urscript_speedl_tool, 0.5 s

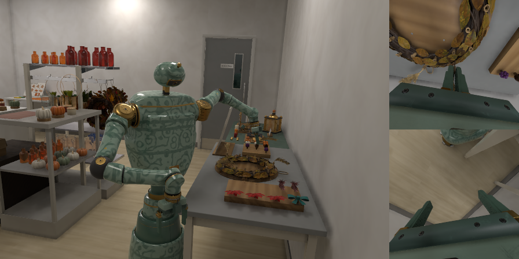R -67 654 1069, 0 100 0, 79 0 61, 110. L 473 509 1951, 25 97 -7, 25 0 97, 6. Base. Camera 683, 1 22 98, 100 -4 0

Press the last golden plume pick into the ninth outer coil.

speedl(in_tool([0.000, 0.000, 0.000, 0.00, 0.00, 0.00]), a=5) # right
rq_move(0) # right
speedl(in_tool([0.047, 0.082, 0.094, -0.07, 0.00, -0.28]), a=5) # left
rq_move(243) # left
set_base([0.000, 0.000, 0.000])
